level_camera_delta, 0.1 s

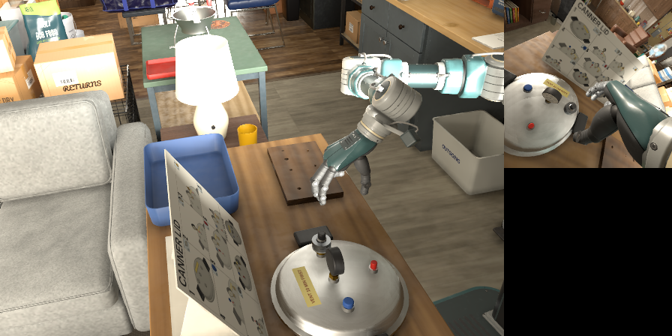R 155 621 789, 0 100 -1, -98 -1 -20, 80, tips 15 -1 124, 24 94 125, 6 94 125, -10 40 65, -22 39 60. Base. Camera 829, -3 57 82, 100 6 0

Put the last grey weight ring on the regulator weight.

R503497500500500500499t500500501i500500500m500500500r500499500l500500500 B500500500
